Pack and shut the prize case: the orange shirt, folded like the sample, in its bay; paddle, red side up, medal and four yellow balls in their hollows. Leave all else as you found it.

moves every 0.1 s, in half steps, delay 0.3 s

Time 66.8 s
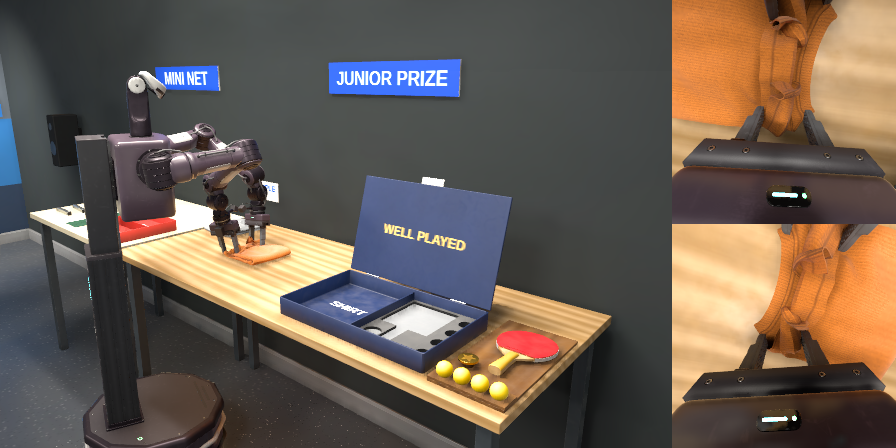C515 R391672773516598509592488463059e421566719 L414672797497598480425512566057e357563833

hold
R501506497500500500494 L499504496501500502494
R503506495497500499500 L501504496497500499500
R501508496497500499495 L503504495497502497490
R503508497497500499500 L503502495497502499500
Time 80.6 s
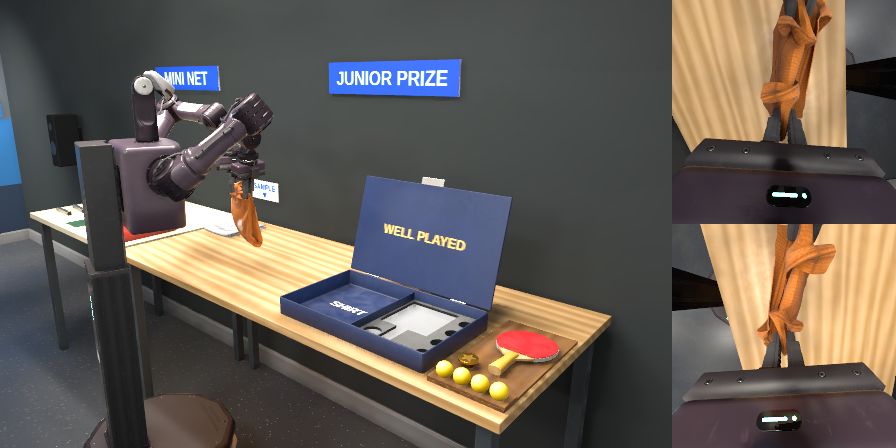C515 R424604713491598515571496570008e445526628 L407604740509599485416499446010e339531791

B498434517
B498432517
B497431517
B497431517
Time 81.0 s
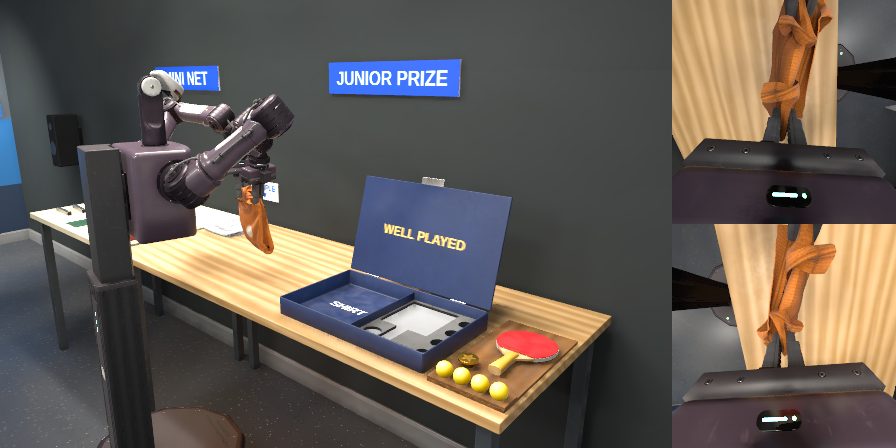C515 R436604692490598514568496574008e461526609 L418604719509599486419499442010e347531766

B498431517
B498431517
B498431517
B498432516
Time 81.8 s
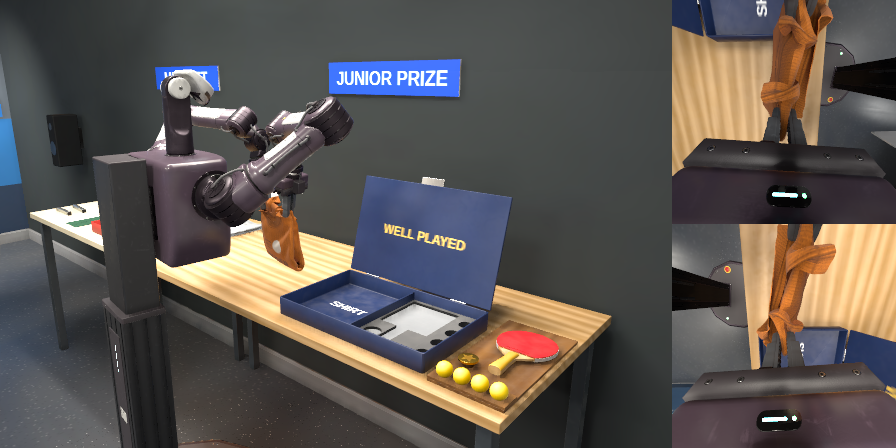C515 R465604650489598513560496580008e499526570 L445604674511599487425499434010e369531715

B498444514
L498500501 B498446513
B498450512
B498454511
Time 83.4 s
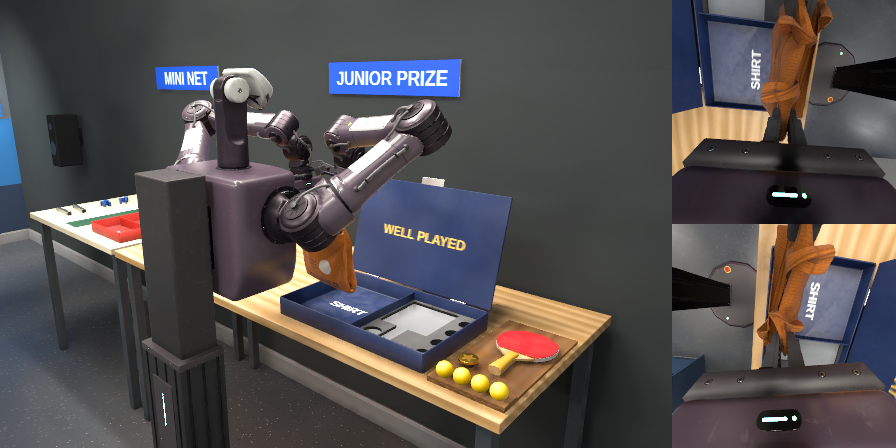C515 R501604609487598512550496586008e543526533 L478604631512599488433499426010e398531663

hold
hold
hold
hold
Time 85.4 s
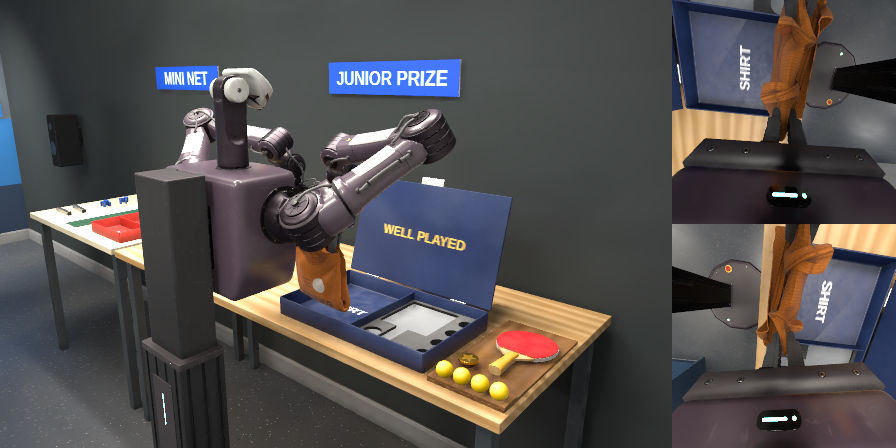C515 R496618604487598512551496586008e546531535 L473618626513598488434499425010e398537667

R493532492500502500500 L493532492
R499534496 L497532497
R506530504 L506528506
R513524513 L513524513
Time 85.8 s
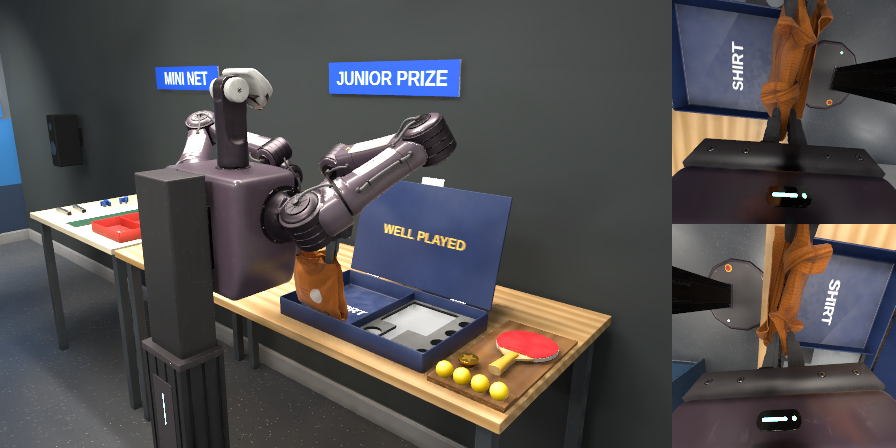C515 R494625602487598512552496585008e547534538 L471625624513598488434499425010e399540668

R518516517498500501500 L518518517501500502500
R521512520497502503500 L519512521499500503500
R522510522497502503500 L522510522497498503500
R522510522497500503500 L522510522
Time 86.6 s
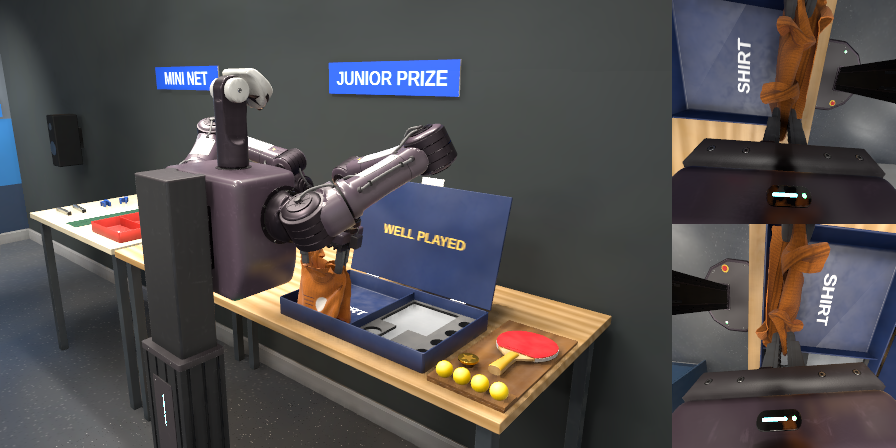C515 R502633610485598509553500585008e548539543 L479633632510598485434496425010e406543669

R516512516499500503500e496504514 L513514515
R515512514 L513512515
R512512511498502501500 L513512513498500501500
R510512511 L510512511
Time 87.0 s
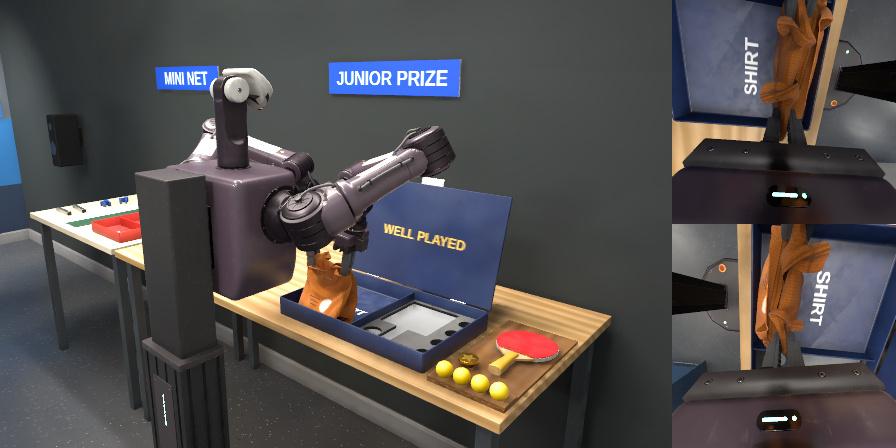C515 R506637614483598508554502584008e548540546 L483637636509598484434494425009e409544670

R509512510 L507510510
R509508508500500500500 L509508508500498500500
R505504503 L505504503
hold
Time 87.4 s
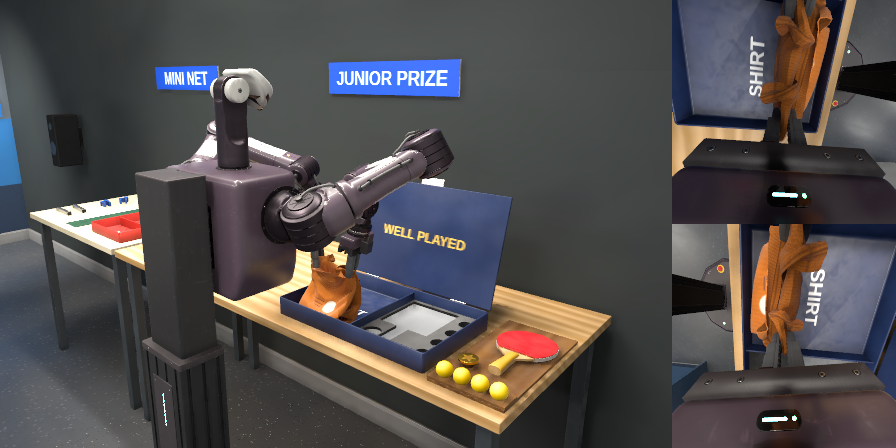C515 R508640617483598507555503584008e548542548 L485640639508598483434493425009e411546670

hold
hold
hold
hold
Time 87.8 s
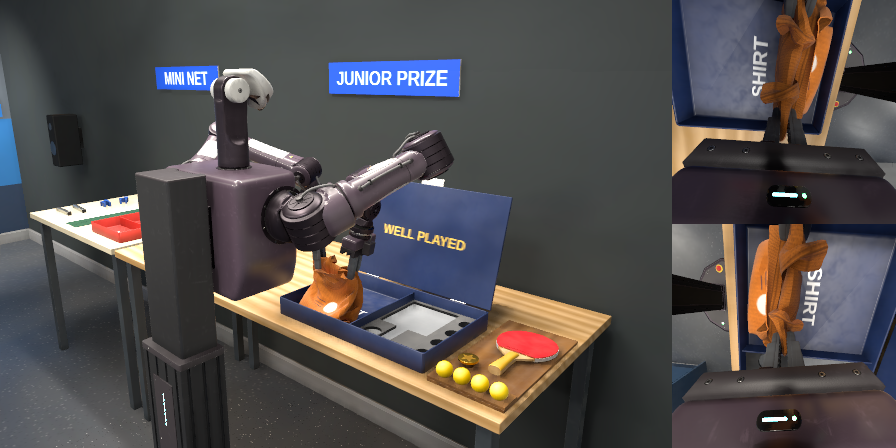C515 R509640618483598507555503583008e548542549 L486640640508598483434493425009e412546670

R503504503 L504504505
R509510510 L509510510
R513514513499500503500 L513514513
R516514516499502503500 L516516516
R518518517 L516518516499500503500
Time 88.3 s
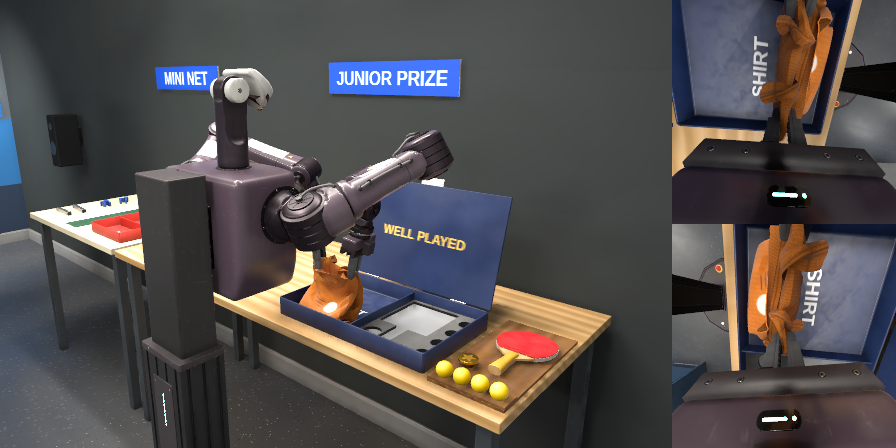C515 R510641619483598507555503583008e548543550 L487641640508598483434493425009e413547670

R518520515 L516518518
R518522517498502501500 L517520520
R519522519 L517522520500498500500
R519524519498500501500 L519524519498498501500
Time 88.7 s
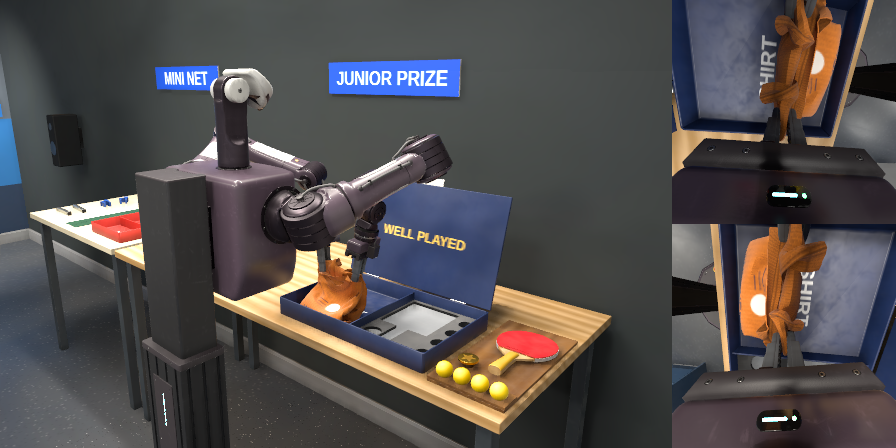C515 R513645623482598507556505583008e548546553 L490645644507598482434491425009e418549670

R521526519498500501500e490514526 L519526521e532510496
R521528519499502503500e490518528 L518526522498500501500
R519526519499502503500 L517526520499500503500
R518526517496502501500 L516528518499500503500
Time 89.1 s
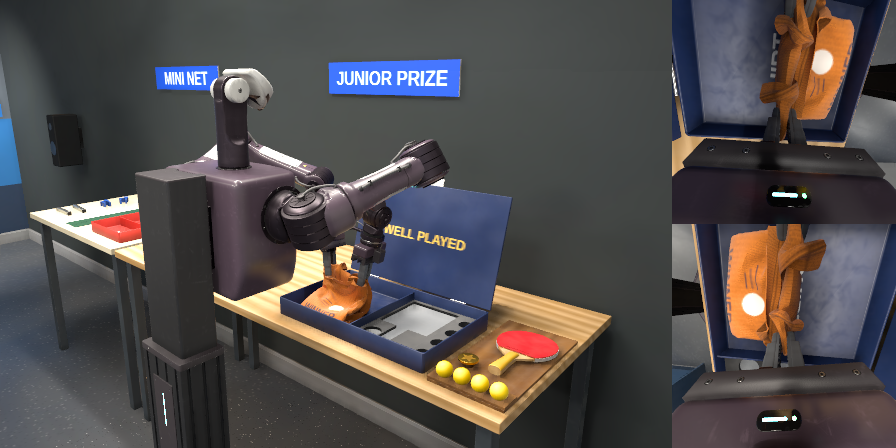C515 R518651627481598505557507582008e547549558 L495650649506598481435490425009e422551670

R518526517 L516526518
R516526516499502503500 L516526516498498501500
R513524513 L514524517
R514524510498500501500 L513524513499500503500
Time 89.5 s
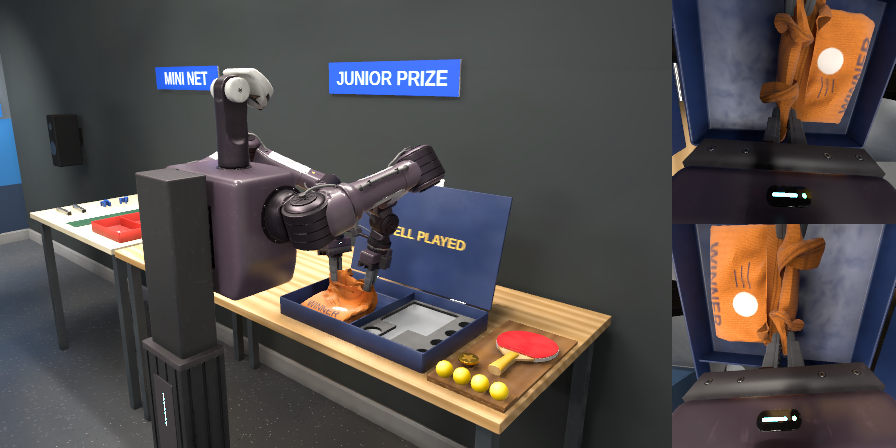C515 R522657632480598503558509581008e545554563 L499657654505598480434488426009e428555669

R512522511498500501500 L510522511
R509520510498502501500 L509518510
R508514506 L507514508
R504508501 L501508504500498500500
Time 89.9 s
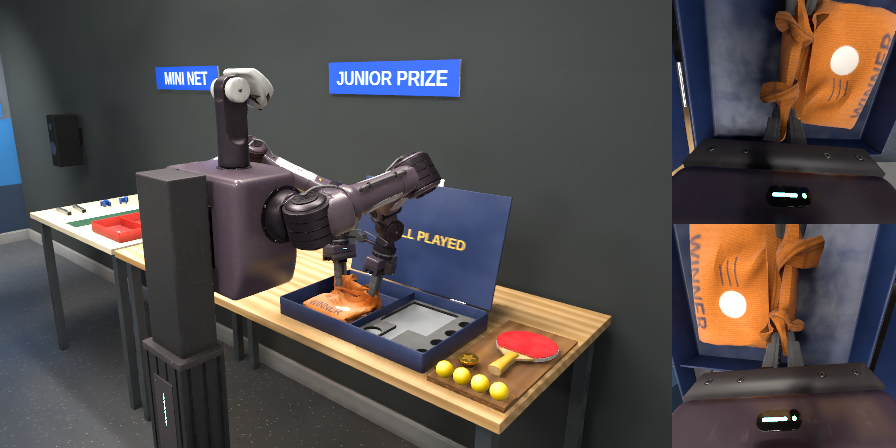C515 R526662635478598502558511581008e544558566 L502663657503598478434486426009e433559668

hold
R499498498
hold
hold
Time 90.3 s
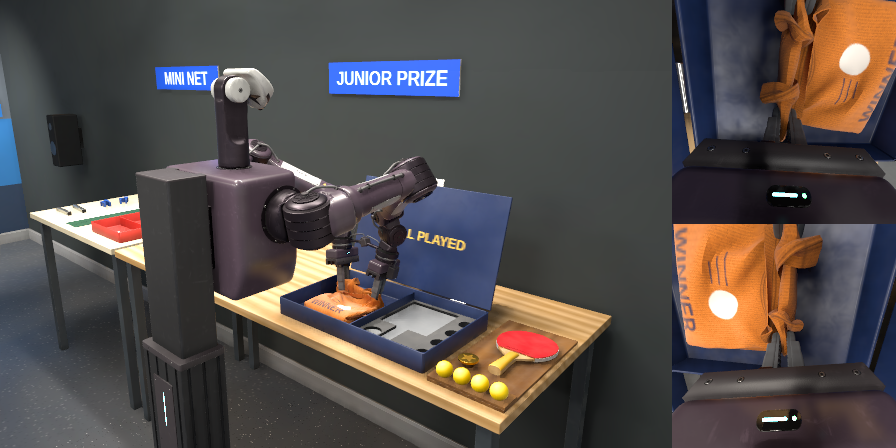C515 R527665637478598502559512580008e543560568 L504666659503598478435486426009e434560667

hold
hold
L499498498
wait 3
R496490493 L494490494
R489482487 L488482489
R486476483 L487476485
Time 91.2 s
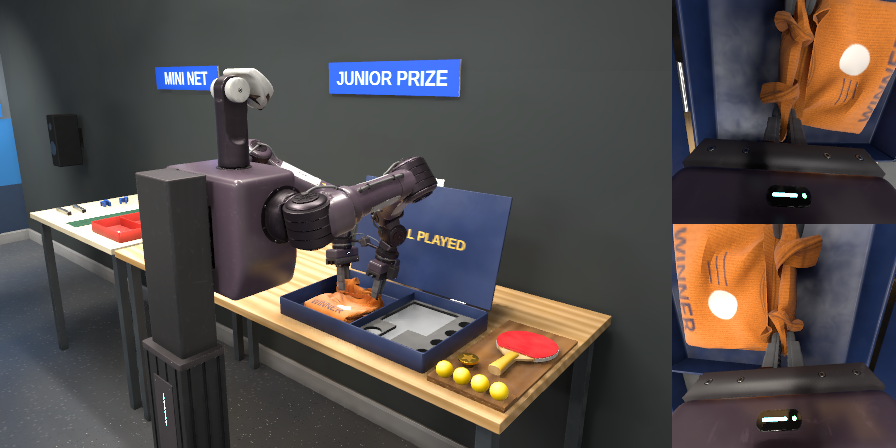C515 R527665637478598502559511580008e543560568 L504665659503598478435486425009e434560667

R484476482 L486472483
R484472482 L484470482
R483470480e503482489 L482470483
R482468478e501478489 L481470481
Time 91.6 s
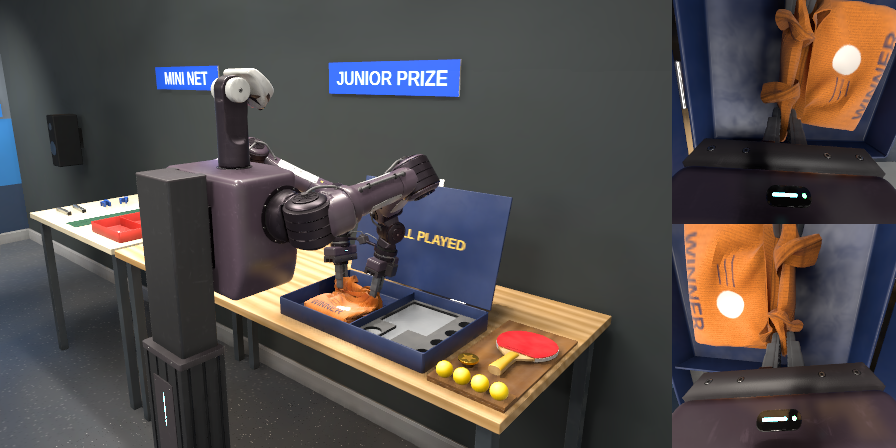C515 R525662635478598502559511580008e544557565 L502662657504598478435486425009e431558668

R482466478e502478487 L481466479
R481464479 L480464477
R480464477 L480462477
R479462475 L478462478e484476497
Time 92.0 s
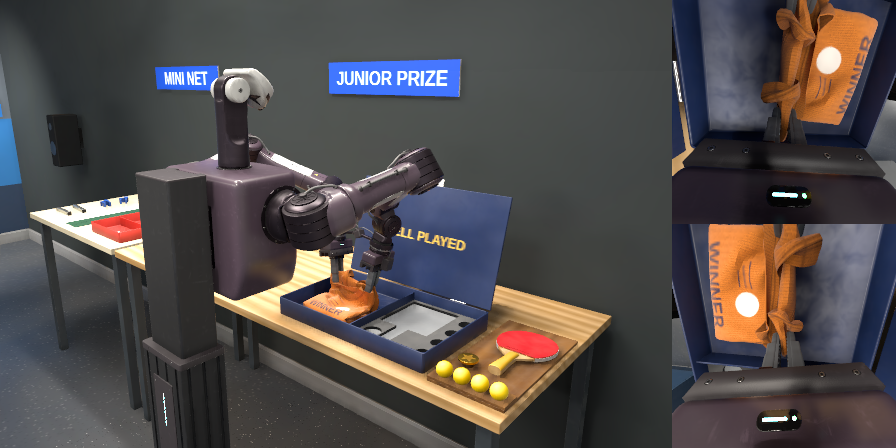C515 R522655631478598502559511580008e546551561 L498655653504598478435486425009e426554669

R479462473 L477460476
R477460474499500503500 L477460474499500503500
R477458474 L477458474
R477458474498500501500 L477458476
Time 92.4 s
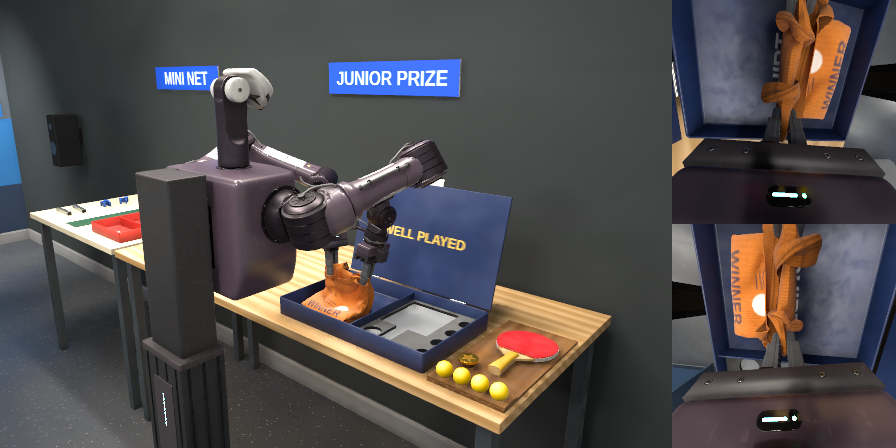C515 R517647626478598502559511580008e547547555 L494647648504598479435486425009e421549669

R477458474496500501500 L475456474498500501500
R477456474e495476485 L475456474
R477454476e494474483 L477454476499500503500
R477452476e496478482 L477454476
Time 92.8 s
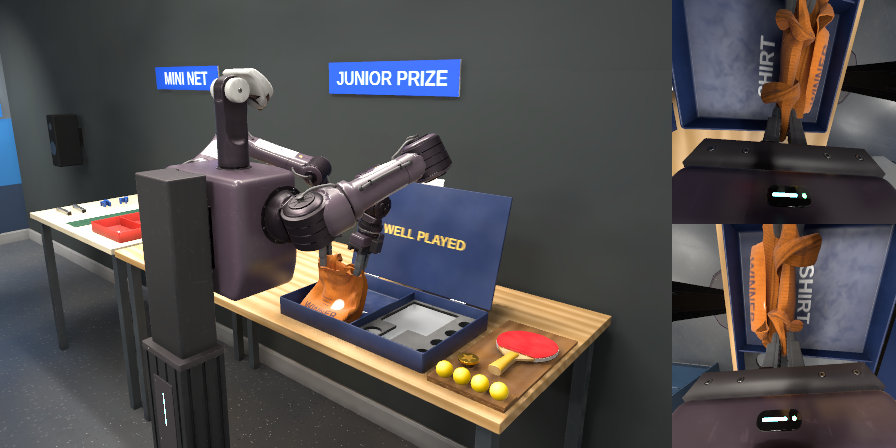C515 R512638621478597502559512580008e548543550 L489638643503598478435485426009e415545669

R479452475e496480482 L479452475
R479454475499500503500e496482482 L479452475498498501500
R477456476 L477454476
R477458474498498501500 L476458476497500503500
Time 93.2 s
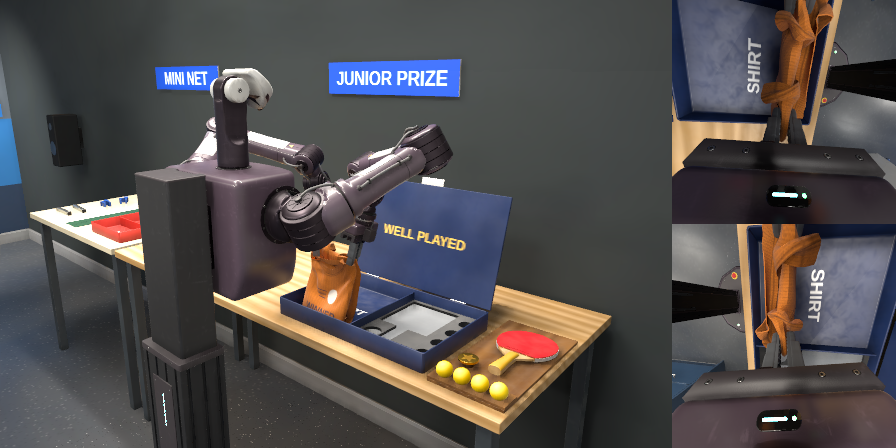C515 R508628616477597501559513580008e547538545 L484628638502597477435484426009e410541668

R477460474496498501500 L477460476
R474462473 L476462472
R474466471 L474466471499500503500
R473468469497500503500 L471468469497500503500e483486493
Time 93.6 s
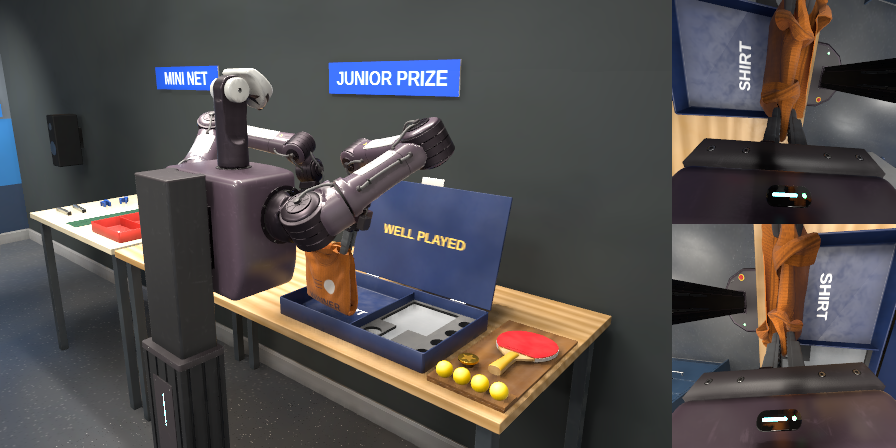C515 R503618611476597500559514580008e546534541 L479619633501597476435483426009e405538667

R473472469 L471472469
R473480469497500503500 L473480469497500503500
R471488469497500503500 L473486469
R474494471497500503500 L474494471497500503500
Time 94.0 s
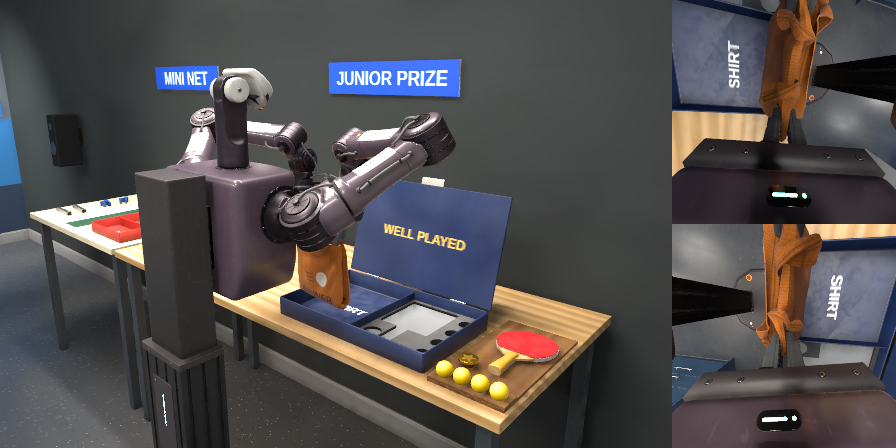C515 R497611605475597499558516579008e546532536 L473611627500597475435481426009e400535666

R474500471497500503500e499500492 L474498473497500503500
R476502472497500503500 L477502474497498503500
R477504474 L477504474497498503500
R480506477496498501500 L477508476
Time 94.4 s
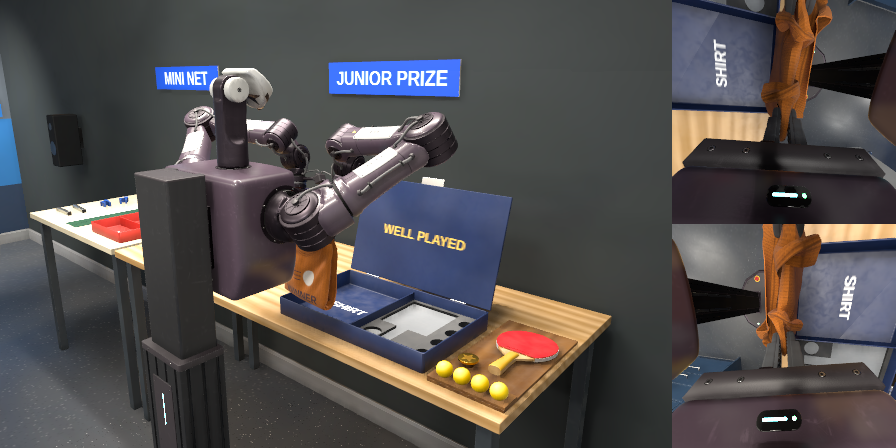C515 R491609599473596497558519579008e547532534 L468609621498596473435478427009e397536666

R483508480 L481508481
R489504487499500503500 L488504489498500501500
hold
R499500496
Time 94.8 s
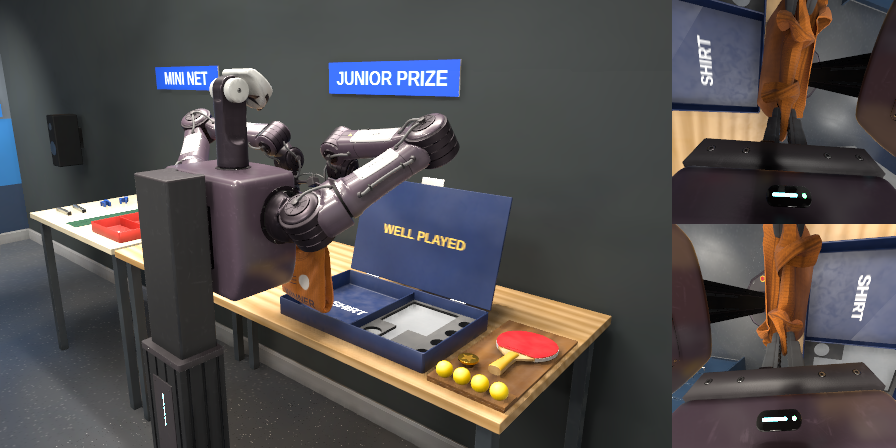C515 R487610594472596495558521579008e548533533 L463611616497596472436476427009e395538667

hold
hold
hold
L499498496
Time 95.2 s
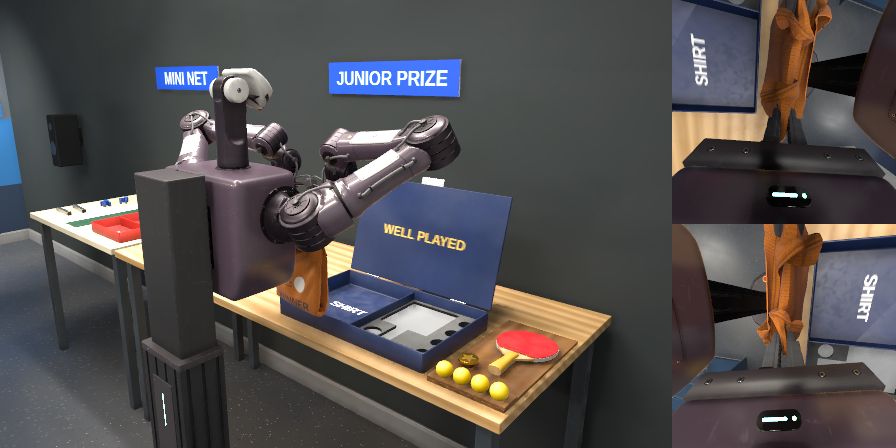C515 R486611593471596495558522579008e548534532 L462611615497596471436476427009e395538667

hold
hold
hold
hold
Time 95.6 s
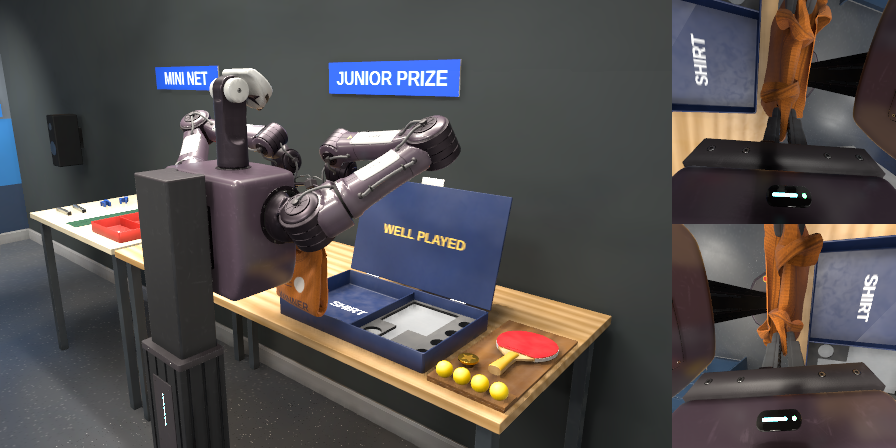C515 R486611593471596495558522579008e548534532 L462611615497596471436476427009e395538667

hold
hold
hold
hold
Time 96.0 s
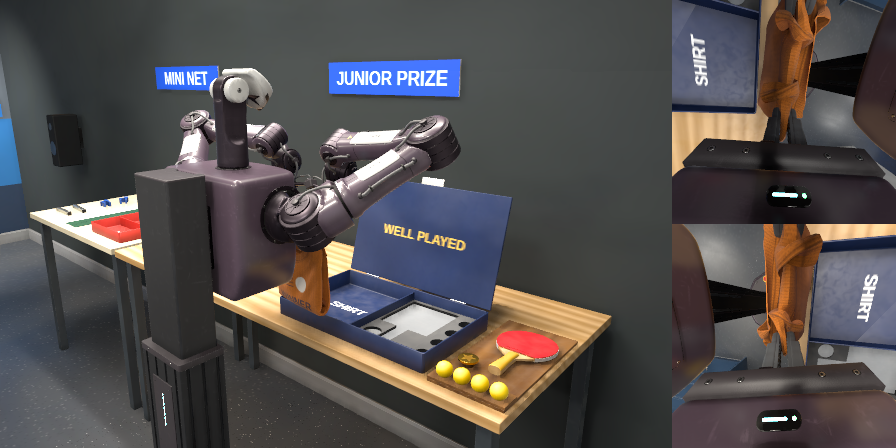C515 R486611593471596495558522579008e548534532 L462611615497596471436476427009e395538667

hold
hold
hold
hold
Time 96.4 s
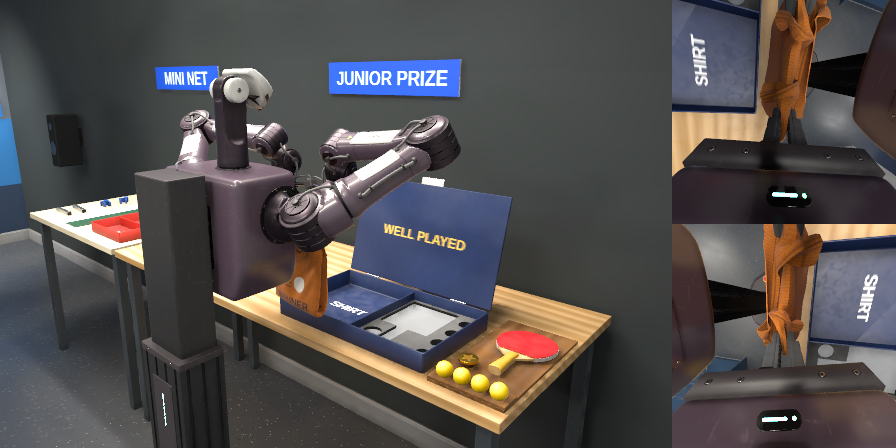C515 R486611593471596495558522579008e548534532 L462611615497596471436476427009e395538667

hold
hold
hold
hold
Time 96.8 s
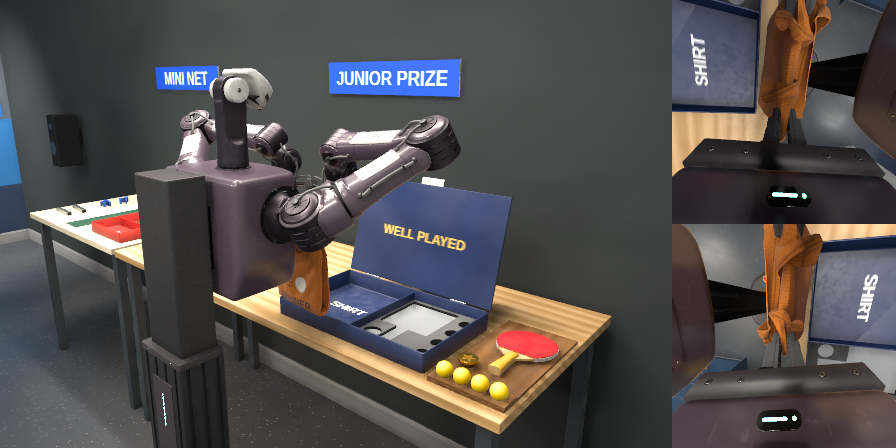C515 R486611593471596495558522579008e548534532 L462611615497596471436476427009e395538667

R499500498 L497500499
R499508498 L499508498
R500516500 L500518500e508500499
R501522502 L501522502
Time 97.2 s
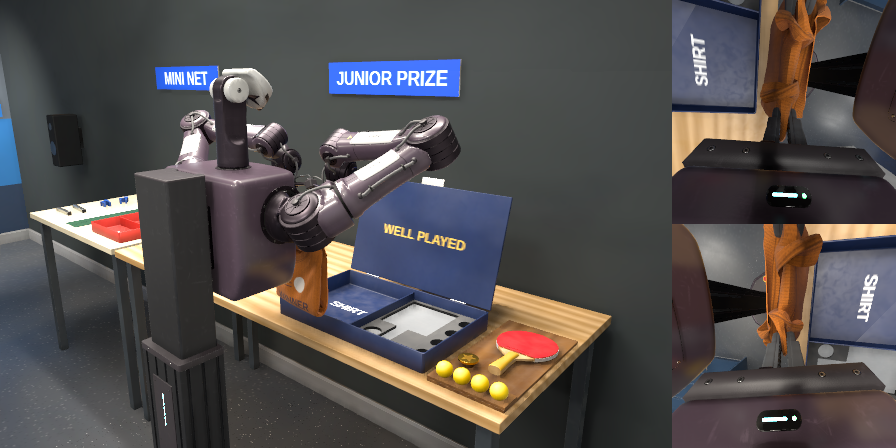C515 R486611593471596495558522579008e548534532 L462611615497596471436476427009e395538667

R503522501 L503520501
R504522501 L503522503
R505522503 L504522505
R507520508 L507518508
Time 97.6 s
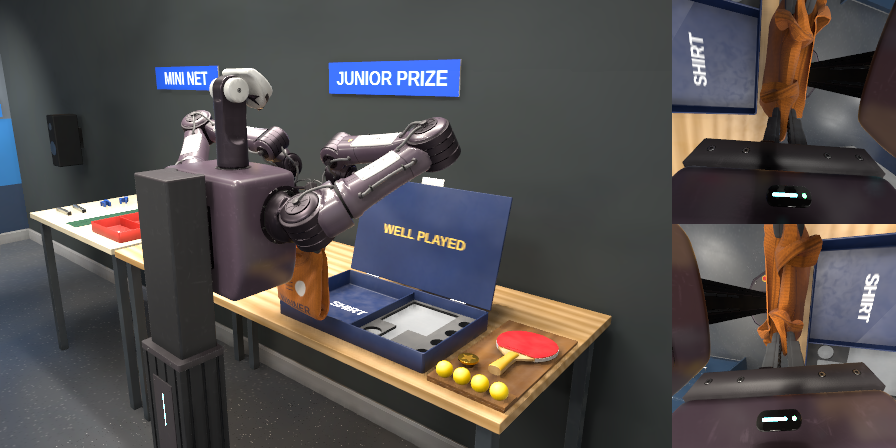C515 R486615593471595495558522579008e549536534 L462615615497596471436476427009e396539667

R512518511 L510516511501500502500
R515516514 L515516514
R519514519 L519516519
R521516520 L522516522
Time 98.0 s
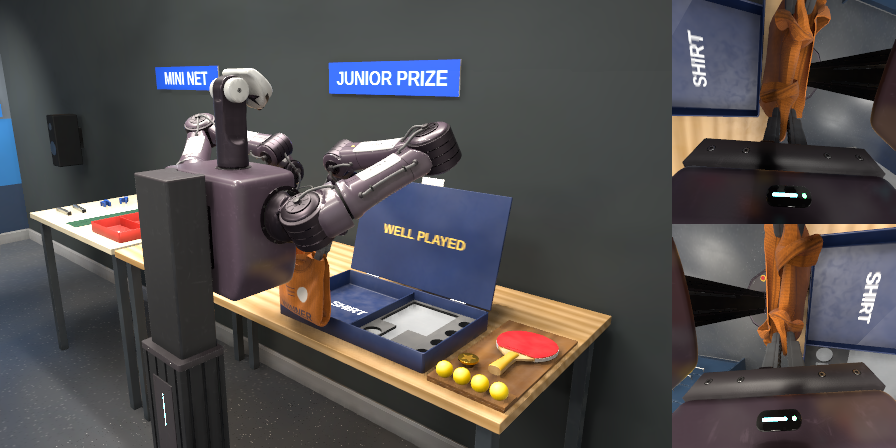C515 R488620595471595495558522579008e549538536 L464620617497596471436475427009e399541668

R522518522e495500516 L522516522
R522518522 L519518521
R519520521 L519520521
R519522519 L519522521
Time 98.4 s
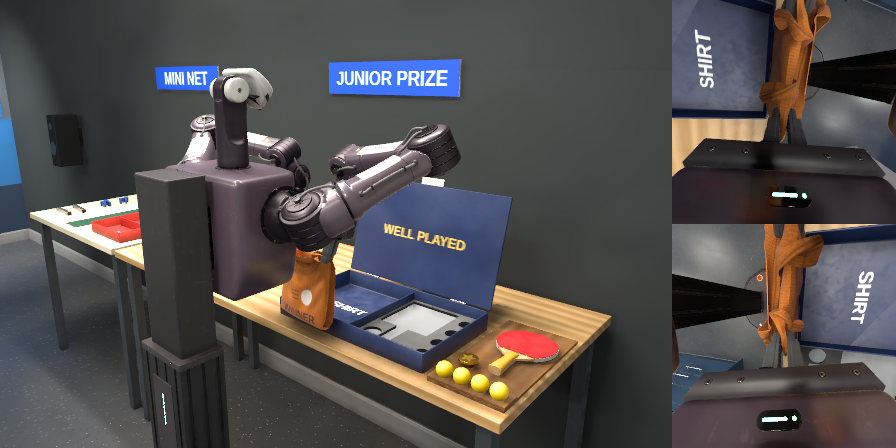C515 R492624600471595495558522579008e549539539 L469624622496596471436475427009e403542669

R519524519501500497500 L519524519e520504502
R519526519 L519526519501500497500e519504500
R519526519 L519526519
R519528519 L519526519
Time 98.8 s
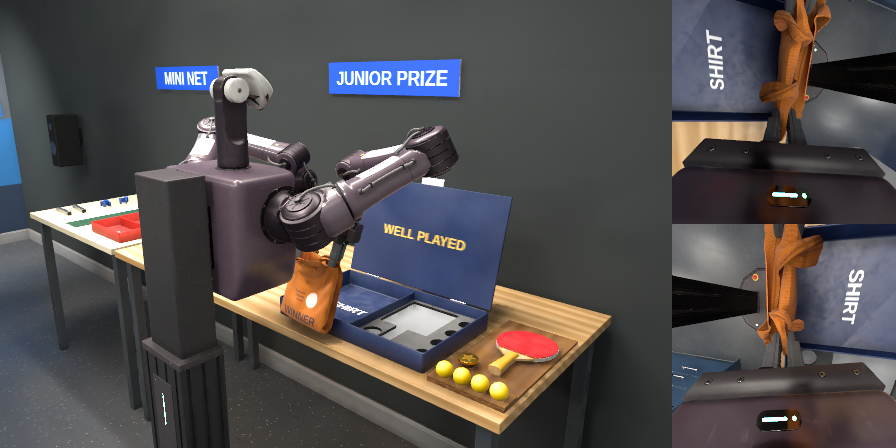C515 R497628605471596495558522579008e549540543 L473629627496596471436475427009e407543669

R519528519502500499500 L519526521502498499500
R521528519 L519528521
R518528517501500497500 L519528519502500499500
R518528517 L516528518501500497500
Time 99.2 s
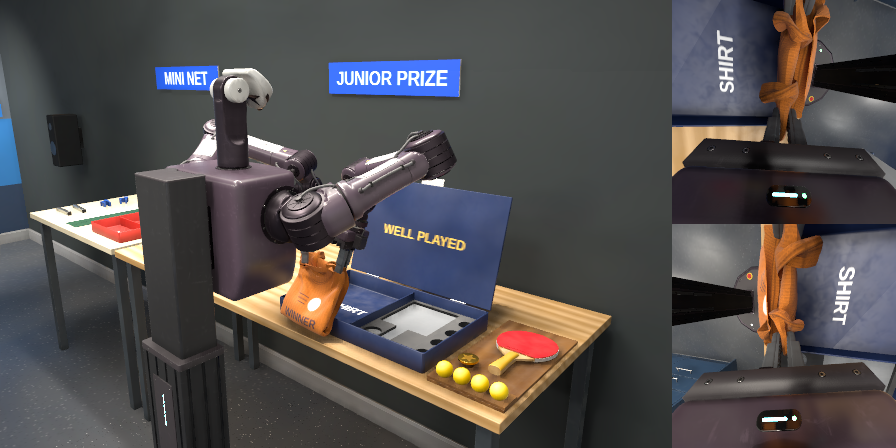C515 R501635610472596495558521579008e549543547 L478635632497596471436476427009e411546670

R518530517 L516530518
R517530520502500499500 L517530520
R519530519 L519530519502500499500
R518530517 L518528517
